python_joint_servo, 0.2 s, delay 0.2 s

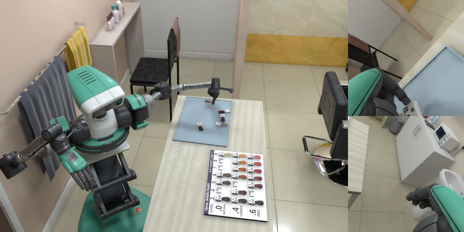R joints 122 55 -61 100 -87 97 -155, 502 -206 1171, 1 1 -100, 92 38 1, 96, tips 15 -12 123, 21 106 124, 4 106 125, -13 107 122, -28 104 102. L joints 119 134 -88 84 39 -105 74, -8 777 890, -12 -13 -98, 74 -67 0, 13, tips 15 -25 125, 15 -62 126, 6 -44 67, -10 -40 60, -21 -39 54. Torso joints 162. Base. Camera 1506 -322 2191, -70 37 -61, 48 88 -2
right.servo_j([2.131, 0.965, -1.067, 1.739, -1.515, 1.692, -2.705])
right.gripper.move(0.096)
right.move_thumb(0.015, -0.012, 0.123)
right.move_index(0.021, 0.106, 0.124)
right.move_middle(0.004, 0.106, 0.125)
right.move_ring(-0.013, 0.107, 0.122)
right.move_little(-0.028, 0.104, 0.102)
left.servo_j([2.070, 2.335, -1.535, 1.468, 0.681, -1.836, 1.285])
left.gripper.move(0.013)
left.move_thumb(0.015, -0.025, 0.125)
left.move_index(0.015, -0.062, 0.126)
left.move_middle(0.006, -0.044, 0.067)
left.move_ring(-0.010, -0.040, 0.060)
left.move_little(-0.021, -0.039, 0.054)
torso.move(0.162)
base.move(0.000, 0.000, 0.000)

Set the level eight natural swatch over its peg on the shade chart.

right.servo_j([2.138, 0.962, -1.064, 1.734, -1.513, 1.697, -2.706])
left.servo_j([2.071, 2.357, -1.507, 1.549, 0.687, -1.838, 1.227])
left.gripper.move(0.000)
left.move_thumb(0.016, -0.033, 0.123)
left.move_index(0.016, -0.055, 0.124)
left.move_middle(0.006, -0.044, 0.066)
left.move_ring(-0.010, -0.040, 0.059)
left.move_little(-0.021, -0.040, 0.054)
torso.move(0.160)
